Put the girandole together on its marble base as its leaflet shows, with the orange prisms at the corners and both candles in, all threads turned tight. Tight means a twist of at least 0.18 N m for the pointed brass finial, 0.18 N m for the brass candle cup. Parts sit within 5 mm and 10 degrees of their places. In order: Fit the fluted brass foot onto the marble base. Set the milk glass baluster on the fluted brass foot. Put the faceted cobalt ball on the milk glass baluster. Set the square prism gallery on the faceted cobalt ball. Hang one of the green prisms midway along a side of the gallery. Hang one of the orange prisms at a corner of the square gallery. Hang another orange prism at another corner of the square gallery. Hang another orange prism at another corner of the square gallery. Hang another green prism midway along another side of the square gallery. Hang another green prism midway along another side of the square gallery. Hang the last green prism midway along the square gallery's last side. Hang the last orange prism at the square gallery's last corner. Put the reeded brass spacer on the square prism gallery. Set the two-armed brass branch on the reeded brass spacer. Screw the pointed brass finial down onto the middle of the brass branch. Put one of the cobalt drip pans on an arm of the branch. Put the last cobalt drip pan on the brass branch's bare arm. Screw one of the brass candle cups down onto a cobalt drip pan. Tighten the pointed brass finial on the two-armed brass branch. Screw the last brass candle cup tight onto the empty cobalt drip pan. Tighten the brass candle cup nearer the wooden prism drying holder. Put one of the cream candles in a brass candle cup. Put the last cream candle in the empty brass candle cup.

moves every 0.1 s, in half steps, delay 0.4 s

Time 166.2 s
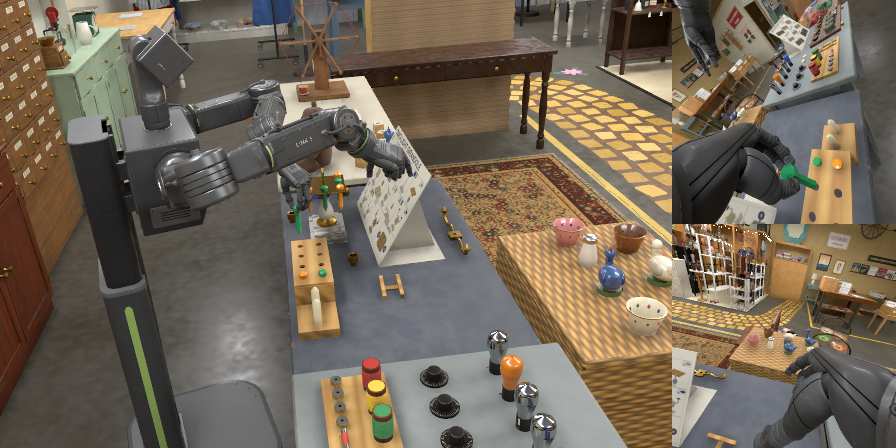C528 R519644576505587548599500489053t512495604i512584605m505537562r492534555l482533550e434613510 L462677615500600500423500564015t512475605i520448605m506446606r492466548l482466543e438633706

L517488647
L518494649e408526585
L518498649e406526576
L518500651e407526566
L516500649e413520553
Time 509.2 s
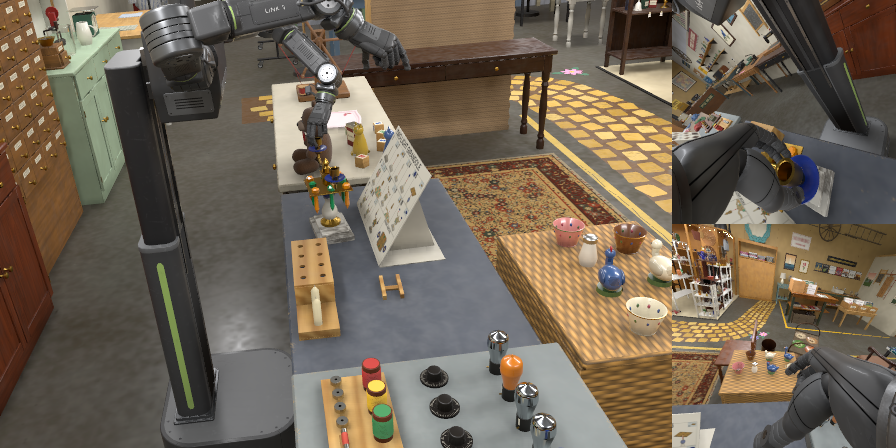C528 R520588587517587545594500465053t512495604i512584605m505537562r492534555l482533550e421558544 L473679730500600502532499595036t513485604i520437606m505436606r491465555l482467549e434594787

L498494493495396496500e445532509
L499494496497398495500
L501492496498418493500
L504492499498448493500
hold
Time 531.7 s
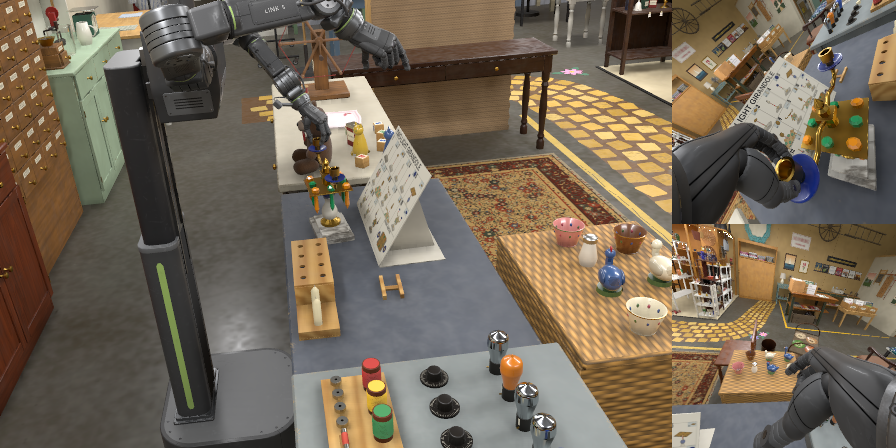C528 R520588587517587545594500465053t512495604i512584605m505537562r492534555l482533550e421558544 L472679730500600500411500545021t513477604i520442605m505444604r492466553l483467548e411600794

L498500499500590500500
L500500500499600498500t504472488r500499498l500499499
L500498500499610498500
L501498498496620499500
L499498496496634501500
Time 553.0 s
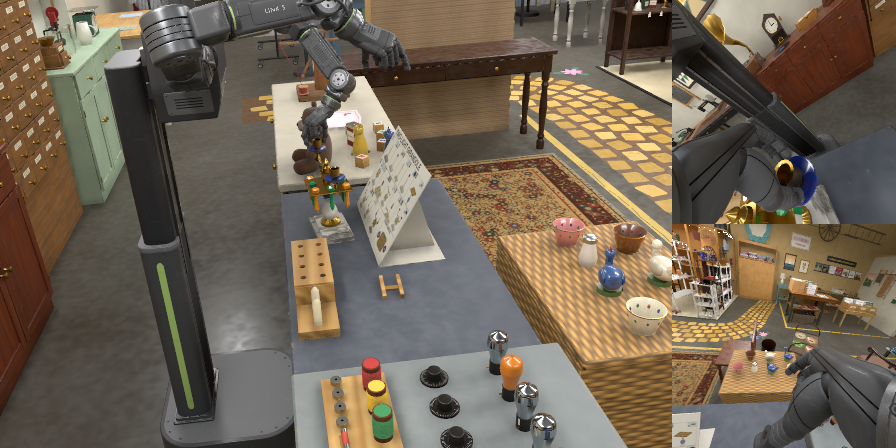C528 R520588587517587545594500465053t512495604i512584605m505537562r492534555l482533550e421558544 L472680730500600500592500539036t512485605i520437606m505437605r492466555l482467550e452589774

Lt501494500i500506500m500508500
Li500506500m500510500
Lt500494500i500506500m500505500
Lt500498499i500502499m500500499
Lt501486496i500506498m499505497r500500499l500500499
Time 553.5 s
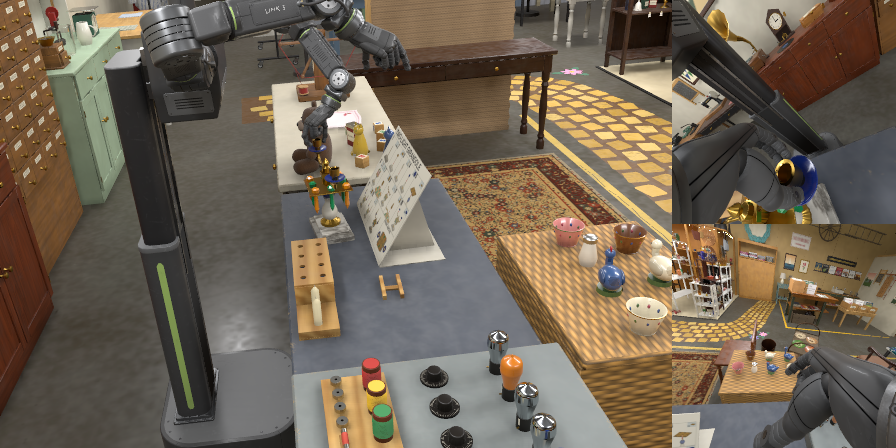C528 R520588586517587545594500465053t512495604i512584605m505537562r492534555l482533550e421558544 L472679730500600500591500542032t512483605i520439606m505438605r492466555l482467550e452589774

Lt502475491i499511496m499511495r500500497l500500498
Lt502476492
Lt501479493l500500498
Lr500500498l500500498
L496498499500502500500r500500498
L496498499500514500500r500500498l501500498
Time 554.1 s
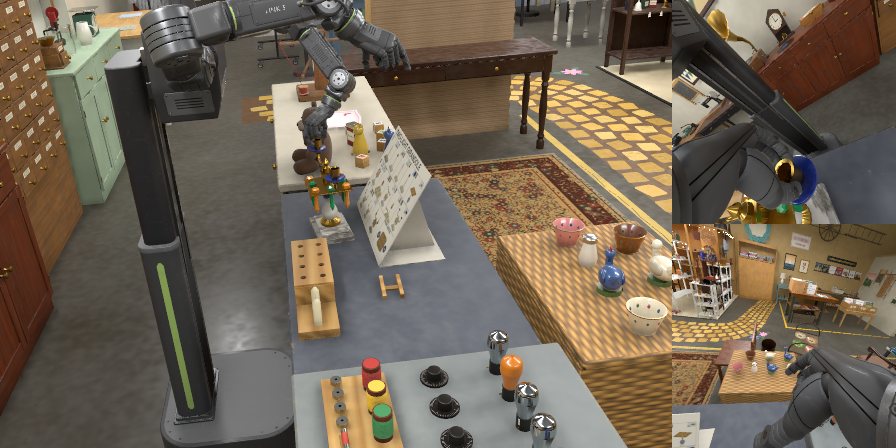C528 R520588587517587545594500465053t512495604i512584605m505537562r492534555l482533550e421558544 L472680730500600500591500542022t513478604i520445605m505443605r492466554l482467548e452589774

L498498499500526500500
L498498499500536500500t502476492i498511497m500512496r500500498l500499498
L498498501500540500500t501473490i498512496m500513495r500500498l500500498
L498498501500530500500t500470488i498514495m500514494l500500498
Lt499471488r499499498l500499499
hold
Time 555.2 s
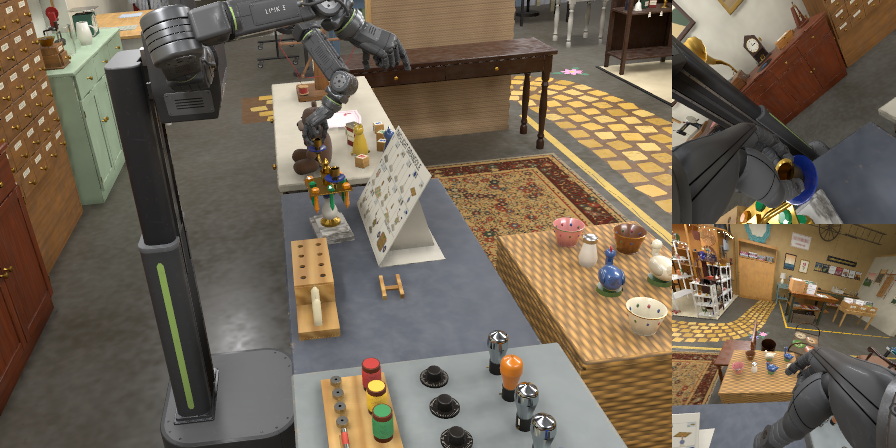C528 R520588586517587545594500465053t512495604i512584605m505537562r492534555l482533550e421558544 L472680730500600500598500520020t517478604i520445605m504445605r492466548l482465543e455589771

L498498501500516500500t494476491m501511495r500499500
L498498501500520500500
L498498501500522500500i499511496
Lt494476491e512496489
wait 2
Lt493475490
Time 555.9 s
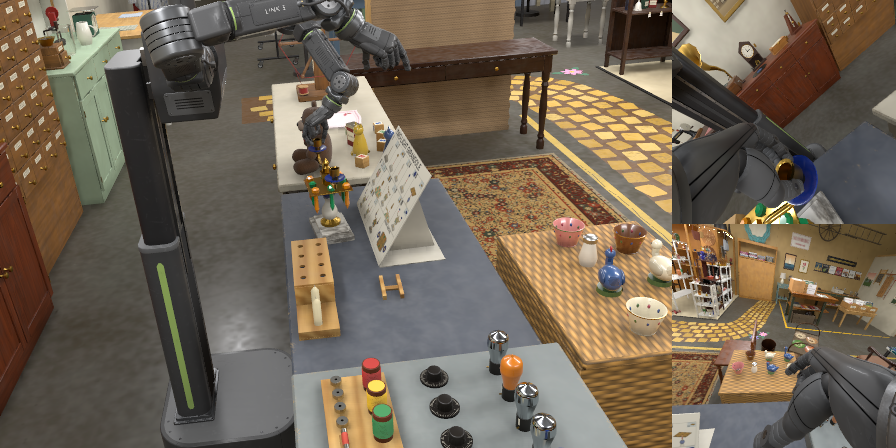C528 R520588586517587545594500465053t512495604i512584605m505537562r492534555l482533550e421558544 L472680730500600500599500513021t516478604i519445605m505445605r492464547l482465542e456589770

hold
L496498499t493474490i498511497m499513495
L496498499500502500500
L496498499498508499500
L497498497498514499500
L497498497500518500500
L497498497501518498500
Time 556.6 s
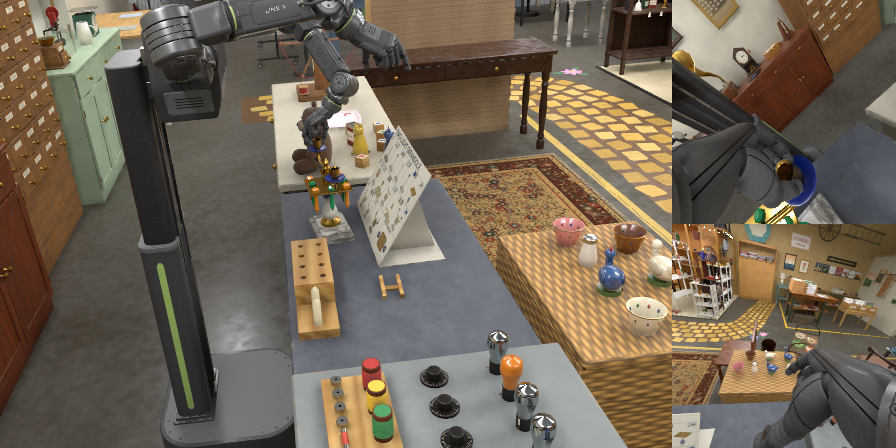C528 R520588587517587545594500465053t512495604i512584605m505537562r492534555l482533550e421558544 L472680730500600500600500508021t515478604i520446605m505444605r492464547l482465542e457588769

L497498497501514498500t492475490
hold
hold
Lt491476491i499510497
hold
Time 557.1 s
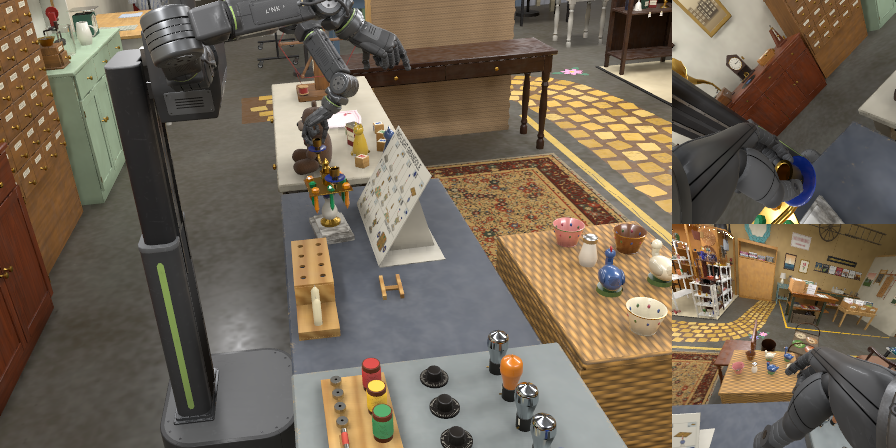C528 R520588587517587545594500465053t512495604i512584605m505537562r492534555l482533550e421558544 L472680731500600500600500500020t515478604i519446605m504444605r492464547l482465542e458588769

hold
L497498495500506500500t491473488i499511496m501514493
L497498495500510500500t491472487m501515493
L497498495500514500500
L497498495500516500500
L498498493500514500500
hold
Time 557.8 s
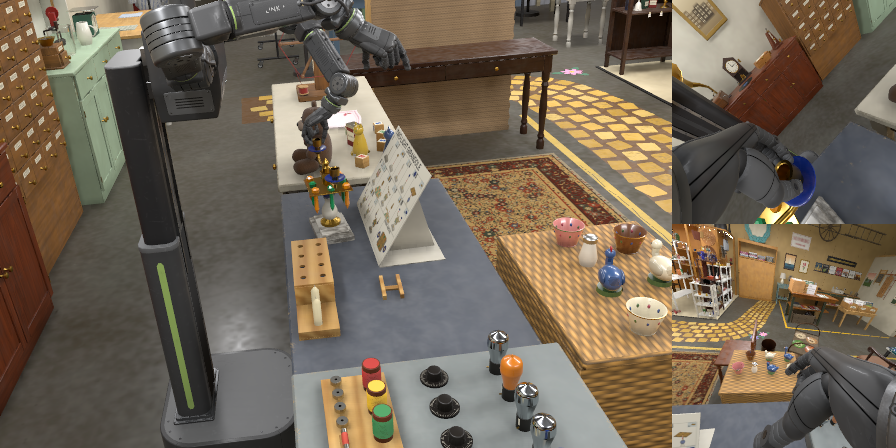C528 R520588587517587545594500465053t512495604i512584605m505537562r492534555l482533550e421558544 L472680731500600500600500497020t515478604i520446605m504444605r492464547l482465542e458588768

hold
hold
L496498493498506499500t490473488
L496498493498510499500
L496498493500514500500e511492484
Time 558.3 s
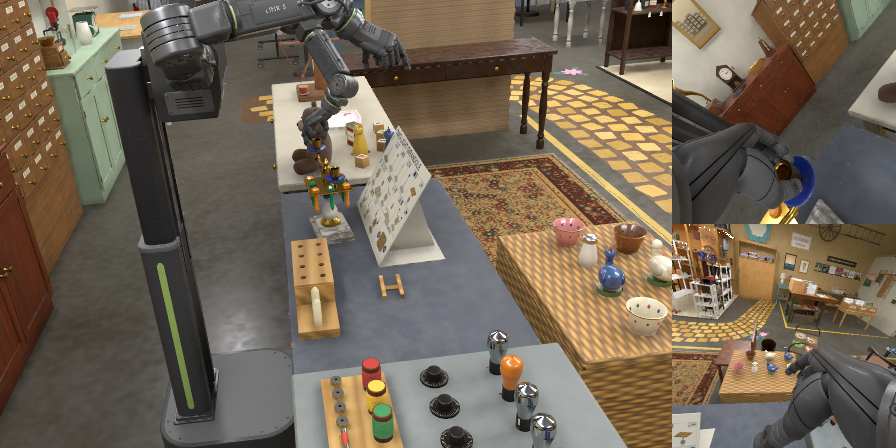C528 R520588587517588545594500465053t512495604i512584605m505537562r492534555l482533550e421558544 L472680731500600500599500489019t515477604i520447604m506443605r492464547l482465542e459588767

L497498491500518500500
hold
hold
hold
hold
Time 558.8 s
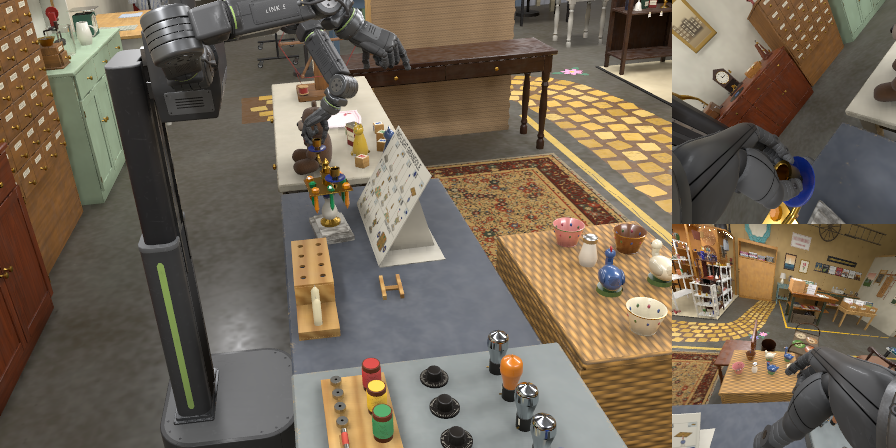C528 R520588587517588545594500465053t512495604i512584605m505537562r492534555l482533550e421558544 L472680731500600500599500485019t515477604i520447604m506444605r492464547l482465542e459588767

L497498495501496498500t495486496i499505499m500508497
L497498495500488500500t501500500i500500501m500501500
Lt500501500i500499500m500499500
Lt498501500i500499500m500498500
Lt497501500i500498499m500498500
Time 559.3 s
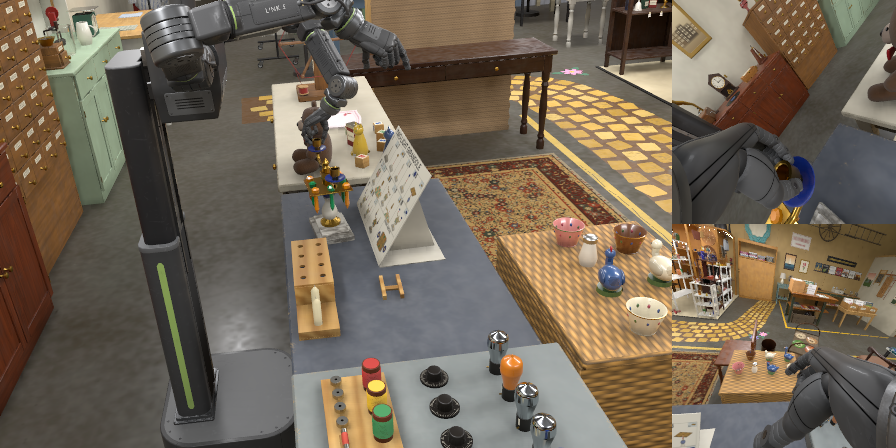C528 R520588587517588545594500465053t512495604i512584605m505537562r492534555l482533550e421558544 L472680731500600500598500481019t516477604i520447604m506444605r492464547l482465542e460587765

Lt498502500m500497500
Lt497505500i499494500m500495500r500500502l500501502
L498498501t497506500i499493500m499497500r500501503l500501504
Lt497503500r500503504l500501503
Li500498500r500501505l501501505
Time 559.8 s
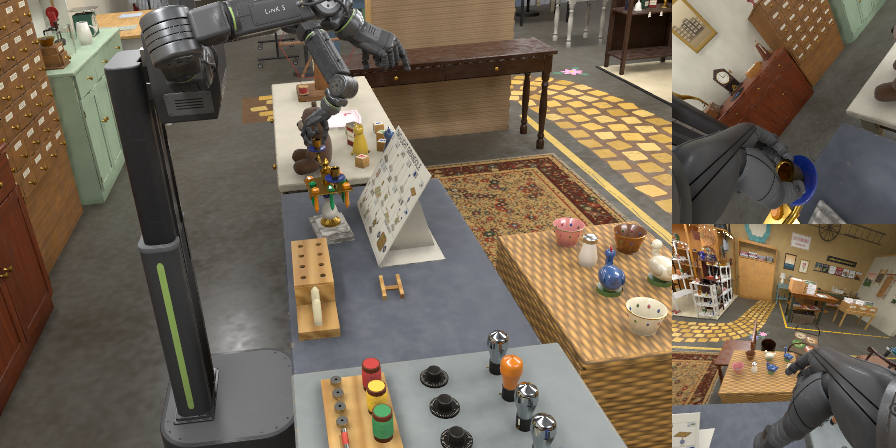C528 R520588586517587545594500465053t512495604i512584605m505537562r492534555l482533550e421558544 L472680730499600500599501486025t517480604i521444605m506441605r492464547l482465542e460588766

hold
Lr500500503
Lr500500502
L498500501l500500501
Lr500500501
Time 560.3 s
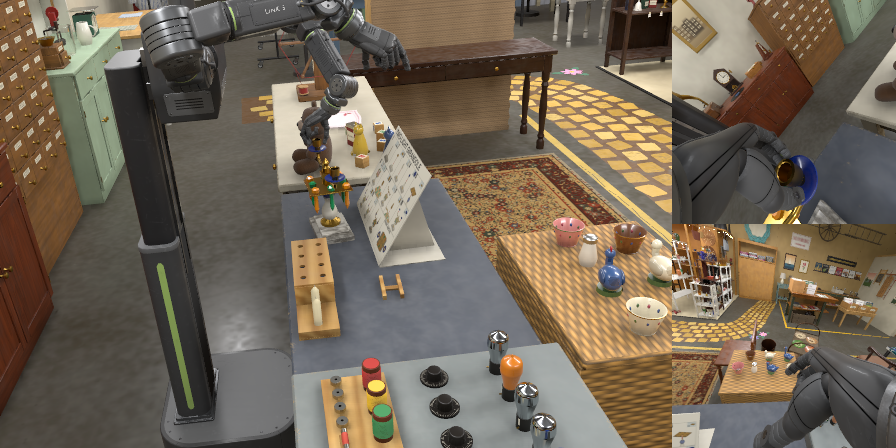C528 R520588586517587545594500465053t512495604i512584605m505537562r492534555l482533550e421558544 L472679730499600500599500486035t513485604i520437605m505437605r492466552l482467547e460587766

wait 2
L496500499501466498500
L496500499501436498500
L496498499500418500500e467508540
L498498499498424499500
L498498499498446499500
hold
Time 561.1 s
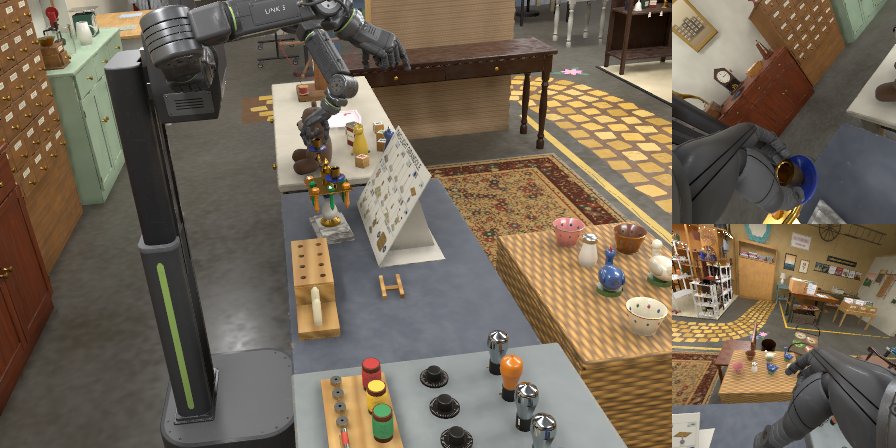C528 R520588586517587545594500465053t512495604i512584605m505537562r492534555l482533550e421558544 L472680730500600500599500489035t513485604i520437605m505437605r492466555l482467550e459588766

hold
hold
hold
hold
Lt500497500i500502500m500503500
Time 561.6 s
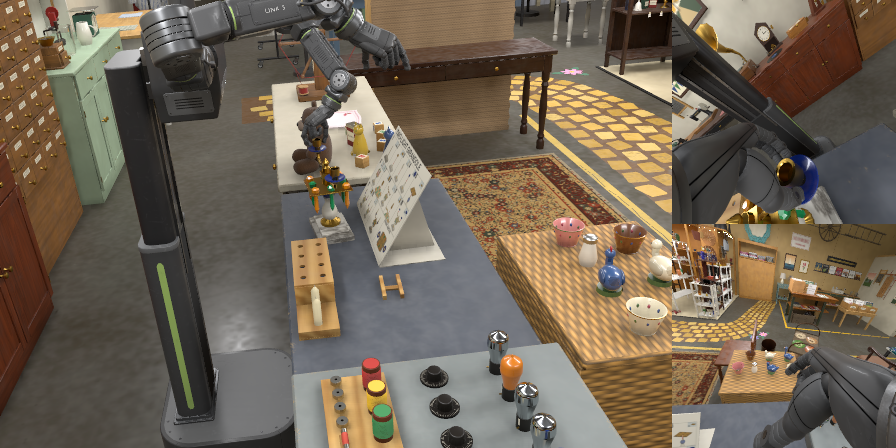C528 R520588587517587545594500465053t512495604i512584605m505537562r492534555l482533550e421558544 L472679730500600500594500533035t513485604i520437605m505437605r492466555l482467550e454589773

Lt500495500i500504500m500505500
L497500503m500505500
Lt500496500i500504500m500505500
Lt500501500i500503500m500505500
Li500503500m500503500
Li500503501m500500499
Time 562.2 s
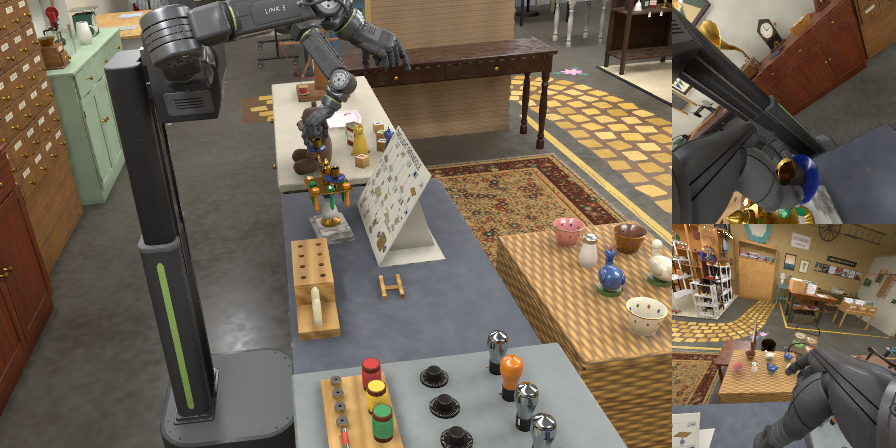C528 R520588586517587545594500465053t512495604i512584605m505537562r492534555l482533550e421558544 L472679730500600500594500534031t513482604i520439605m505440605r492466555l482467550e453589773

Li500504500
Li500505500m500499500
Lt501493499i500503499m500503499
Lt502482496i499508497m500509497r500500498l500500498
Lt502482495i498508497l501500498
Lt502481495i498510497m500509497r500500497
Lt502480494i498511496m500510496l501500498
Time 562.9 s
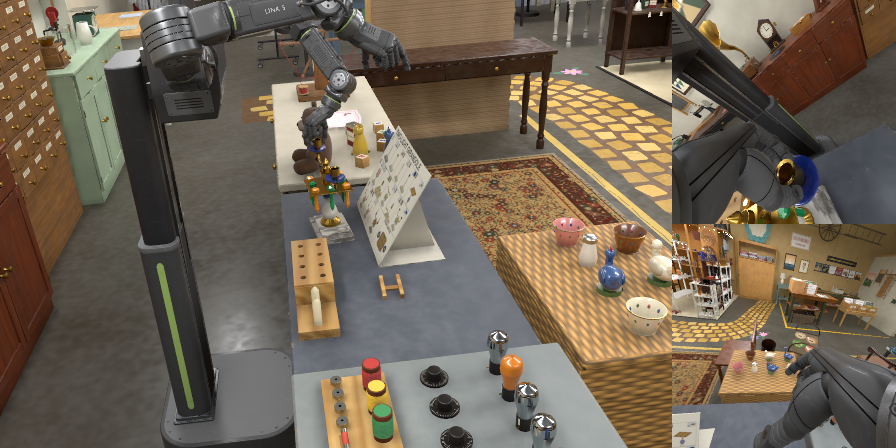C528 R520588586517587545594500465053t512495604i512584605m505537562r492534555l482533550e421558544 L472680730500600500594500534024t513481604i520445606m505444605r492466555l482467550e453589773

Lr500500498
Lr500500498l500500498
Li499511497r500500498l500500498
hold
L498498501500502500500r500500498l500500498
L498498501500514500500
L498498501500526500500
L498498501500536500500t501480494r500499499l500499499
L498498501500540500500t501477493i497512496m499511496e524496476
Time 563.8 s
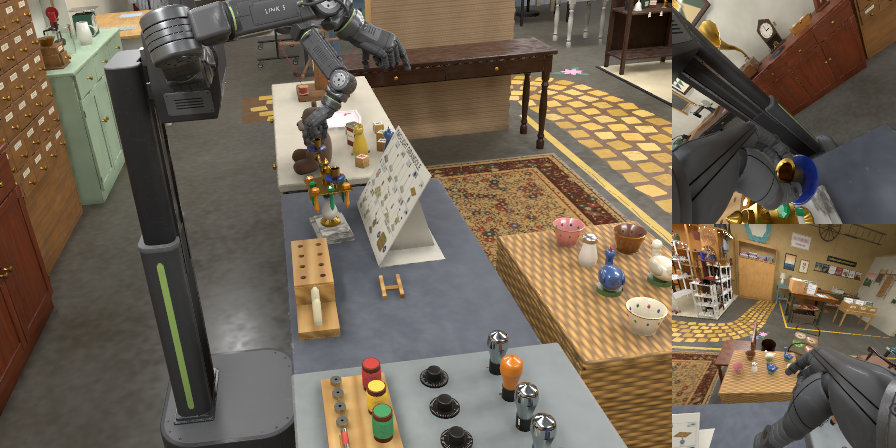C528 R520588586517587545594500465053t512495604i512584605m505537562r492534555l482533550e421558544 L472680730500600500594500534022t513479604i521445605m506445605r492466550l482467545e453589773

L498498501500530500500t500474491i497513495m499512495r500499499
L498498501500518500500t500471489i497515495m499513495l500499499
Lt499472489r499499499
Lt498472489
Li499516494
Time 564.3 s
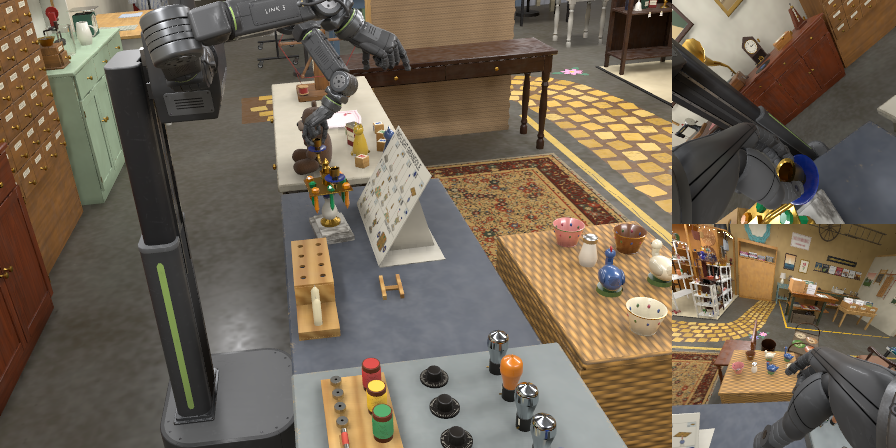C528 R520588586517587545594500465053t512495604i512584605m505537562r492534555l482533550e421558544 L472680730500600500599500516021t515479604i520445605m505446605r492466548l482466543e455589771

hold
L498498501500502500500t497472489r500499499
L498498501500508500500
L498498501500514500500t496472489i498515495m501512494
L498498501500520500500
L498498501500520500500
L498498501500516500500t495472489
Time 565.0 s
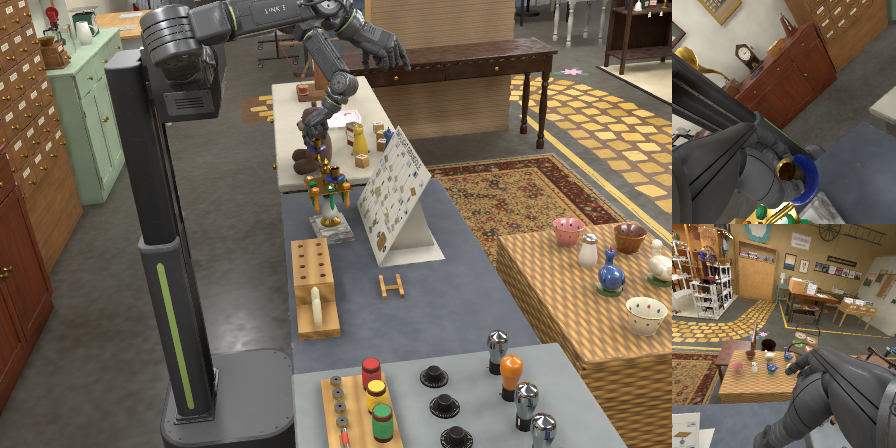C528 R520588586517587545594500465053t512495604i512584605m505537562r492534555l482533550e421558544 L472680730500600500599500511021t516479604i520445605m504446605r491465547l482465543e457588770

hold
Lt493472489i497514495
hold
hold
L498498501500508500500
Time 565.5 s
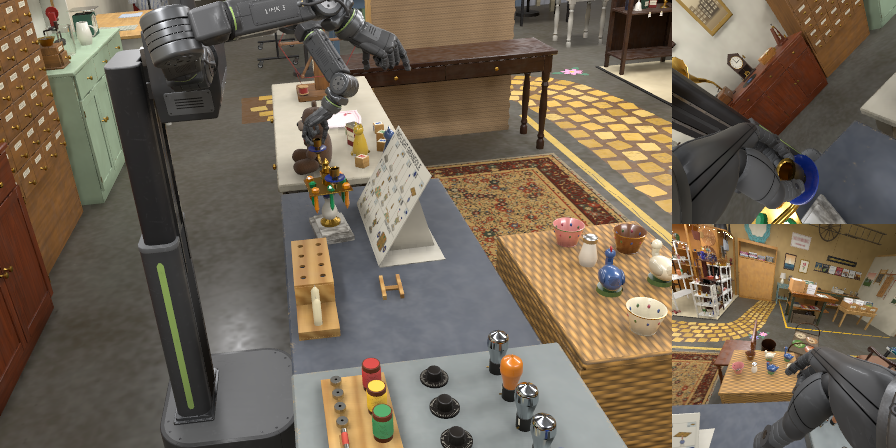C528 R520588586517587545594500465053t512495604i512584605m505537562r492534555l482533550e421558544 L472680730500600500600500501021t517479604i521445605m505446605r491464547l482465542e458589768

L498498501500514500500t492472488
L498498501500518500500
L498498501500520500500
hold
hold
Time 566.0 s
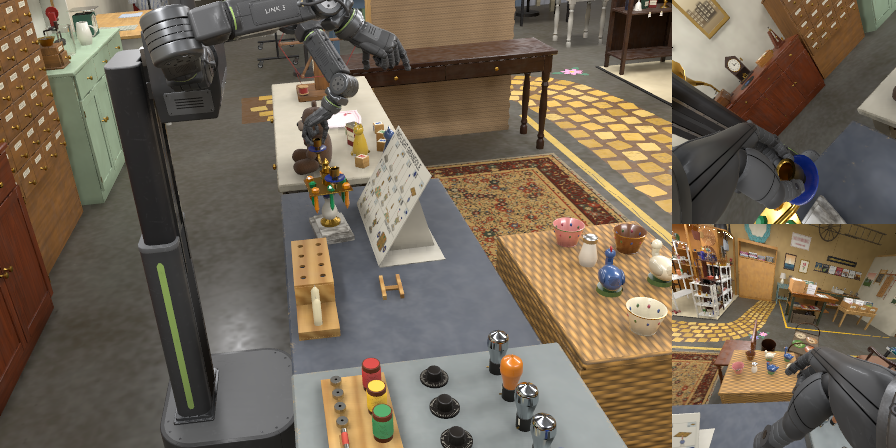C528 R520588586517587545594500465053t512495604i512584605m505537562r492534555l482533550e421558544 L472680730500600500600500499021t516479604i521445605m505446605r491464547l482465542e458588768

hold
hold
Lt496485496i499508498m500506498
Lt500499500i500500501m500501500
Lt500501500i500499500m500499500
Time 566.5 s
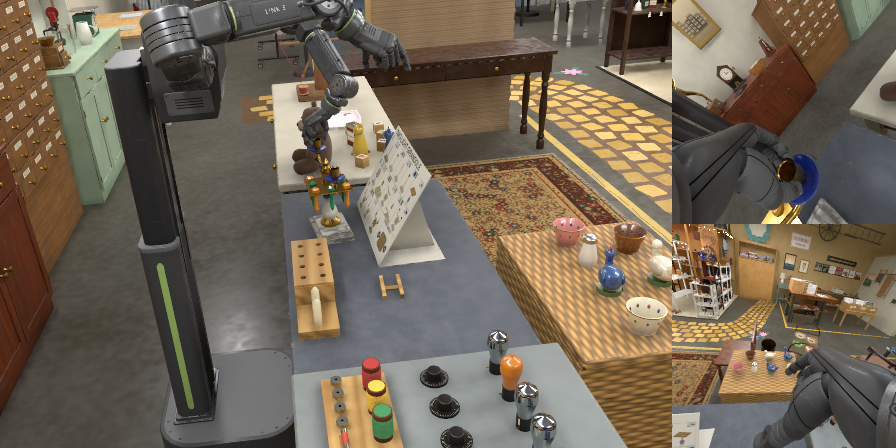C528 R520588586517587545594500465053t512495604i512584605m505537562r492534555l482533550e421558544 L472680730499600500599500489021t514479604i521445605m505446605r491464547l482465542e459588767

Lt499501500i500499500m500498500
Lt499501499i500498499m500498499
Lt499502500i500497500m500498500
Lt499507500i500493500m501492500r500501503l500500501
Lt499505500i499494500l500501504
Lt499503500r500502506
Lr500500504l501501505
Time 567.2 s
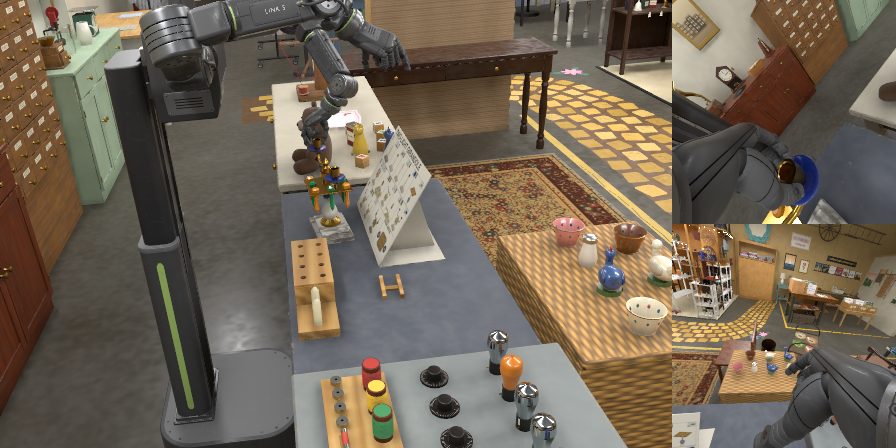C528 R520588586517587545594500465053t512495604i512584605m505537562r492534555l482533550e421558544 L472679730500600500599500488026t514482604i521443606m504443605r491464547l482465542e459588767

L498500501t500499500i500499500r500500503l500500503
Lt500499500r500500502
Ll500500501
Lr500500501
Lr500500501
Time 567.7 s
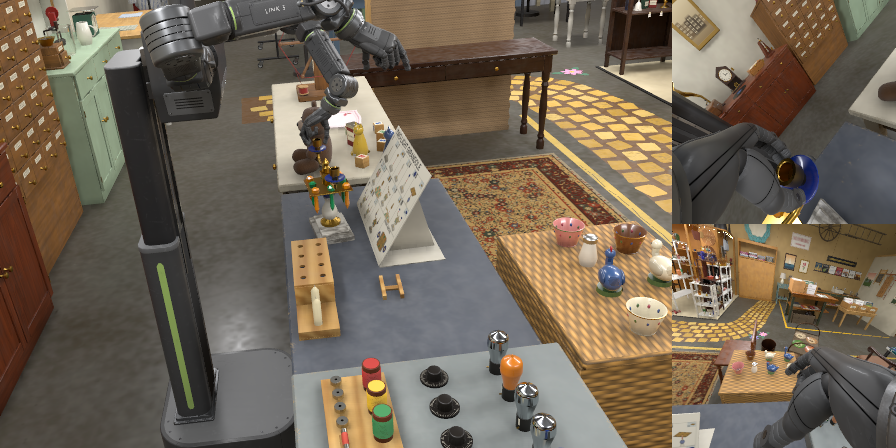C528 R520588586517587545594500465053t512495604i512584605m505537562r492534555l482533550e421558544 L472679730500600500599500488038t513487604i520436605m505436605r491466551l482466546e459588767

Ll501500501
hold
L498488501r500501501
L498466501l500501501e498472501
L500442494501498498500e494462505
L502422480500492500500e496452501
L509426448500482500500e510448480
L516448411500470500500e530466455
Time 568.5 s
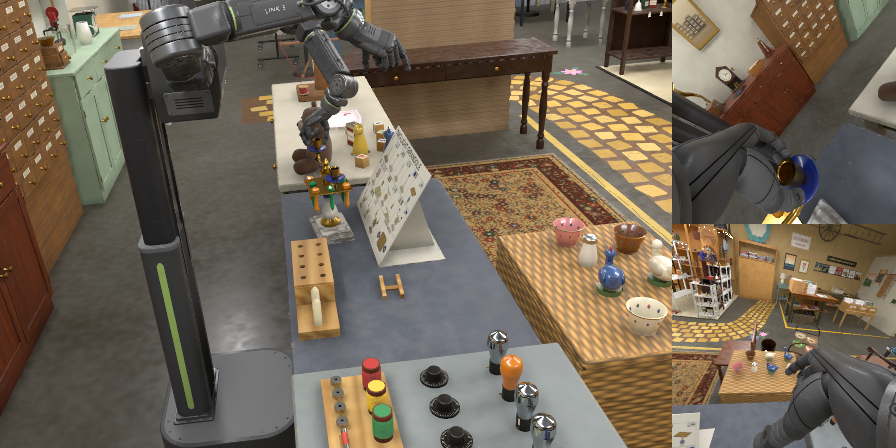C528 R520588586517587545594500465053t512495604i512584605m505537562r492534555l482533550e421558544 L472679730500600500599500488038t513486604i520436605m505436605r491466555l482467550e459588767

L525472380500458500500e544488436
L531488361500452500500e548512429
L531496355499448502500e547526426
L529498352498448501500e543532427
L527500352498448499500e540530422
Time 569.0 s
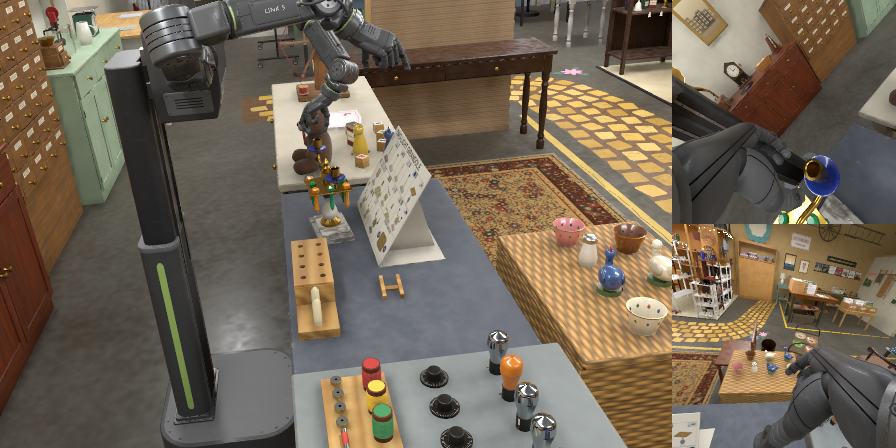C528 R520588587517587545594500465053t512495604i512584605m505537562r492534555l482533550e421558544 L474667723500600500600500496038t513486604i520435605m505436605r492466556l482468550e460580765

L527500352496448499500e536530421
L528506358496448499500e531534424
Re504498501 L526518370496452499500e524550432
L520530397498462499500e515560448
L513542435498476499500e509556461
